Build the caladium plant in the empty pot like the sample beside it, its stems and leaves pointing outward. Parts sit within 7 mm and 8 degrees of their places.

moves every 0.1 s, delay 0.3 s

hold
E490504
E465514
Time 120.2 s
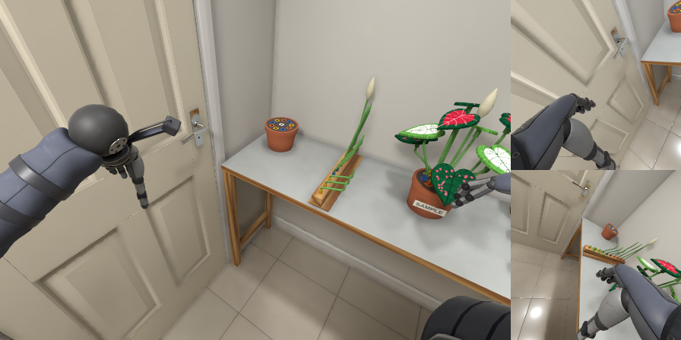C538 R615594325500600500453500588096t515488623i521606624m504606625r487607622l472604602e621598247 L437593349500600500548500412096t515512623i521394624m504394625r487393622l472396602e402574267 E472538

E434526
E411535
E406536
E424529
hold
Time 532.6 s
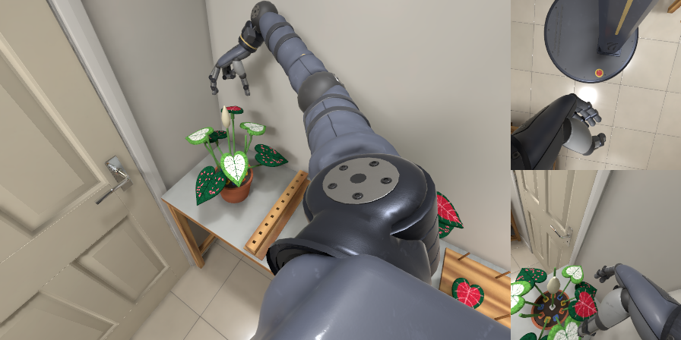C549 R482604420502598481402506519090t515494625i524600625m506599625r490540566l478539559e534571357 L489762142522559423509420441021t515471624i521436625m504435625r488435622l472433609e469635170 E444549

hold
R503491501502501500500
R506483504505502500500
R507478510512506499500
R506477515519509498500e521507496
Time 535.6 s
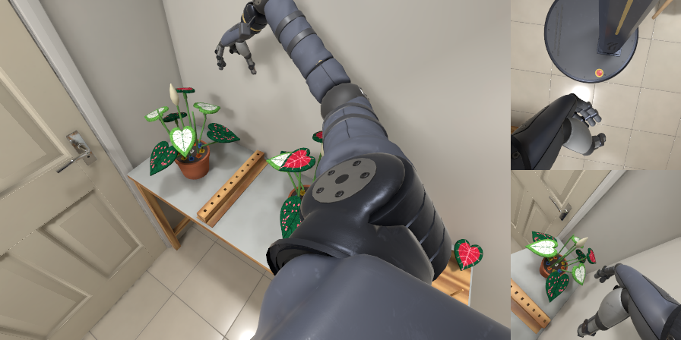C549 R487589427509598518408501539090t515494625i524600625m506599625r490540566l478539559e550575351 L489762142522559423509420441021t515471624i521436625m504435625r488435622l472433609e473635168 E444549

B439500501
B444500500
B449500500
B456500500
B463500500
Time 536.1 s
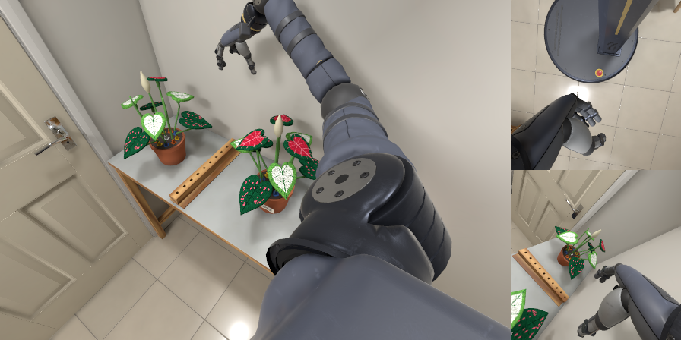C548 R487589427509598518408501539090t515494625i524600625m506599625r490540566l478539559e547575354 L489762142522559423509420441021t515471624i521436625m504435625r488435622l472433609e470635171 E444549

B471500500
B479500500
B488500500
hold
hold
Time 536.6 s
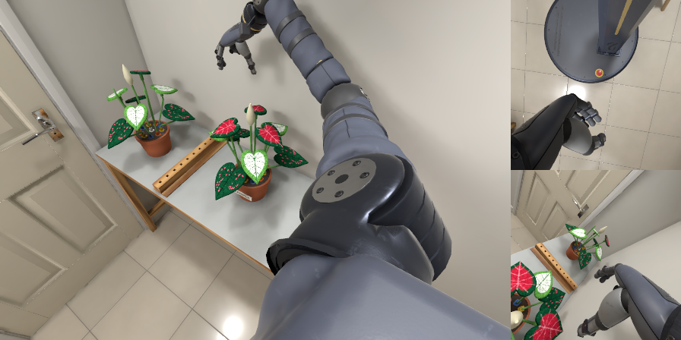C548 R487588427508598518408501539090t515494625i524600625m506599625r490540566l478539559e546575354 L489762142522560423509420441021t515471624i521436625m504435625r488435622l472433609e469635171 E444549

R505508500i500497501m500499500 B500500500
R516514498t500503501m500498500
R530518494t500513502i499492501m500493500r500500498l501501499
R537520491t500503500i500499500m500498500r500500501l501500500e534507486
R537521489t500513501i499494501m500494500r500500499l500501499e530513483
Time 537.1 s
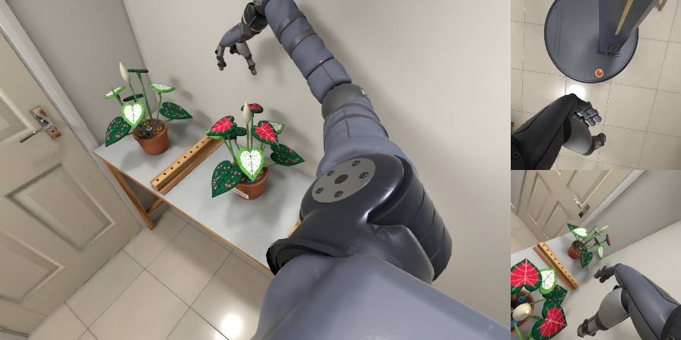C549 R488589427509598518408501539090t515494625i524600625m506599625r490540566l478539559e549575353 L490762142522559423509420441021t515471624i521436625m504435625r488435622l472433609e470635170 E444549

R535523489499500500500t500494499i500502500m500501500r500500501l500500501
R536524488t500494499i500503500m500503500
R539524485t500492498i500505499
R542524482
R544525480
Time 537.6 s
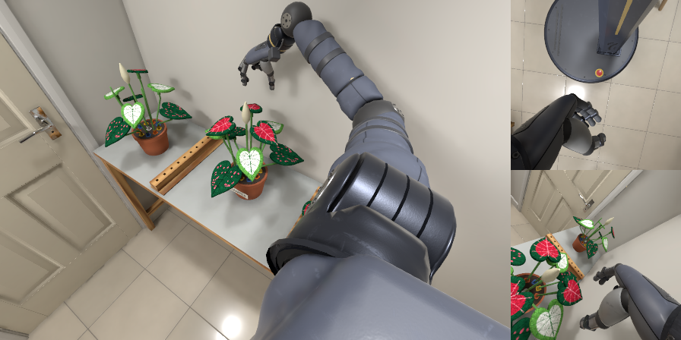C548 R506601423508598518408500539073t515505626i523593627m506593625r490540565l479539559e564581345 L489762142522559423509420441021t515471624i521436625m504435625r488435622l472433609e470635171 E444549

R544526479
R543527478
R542526478
R542526477
R542526476
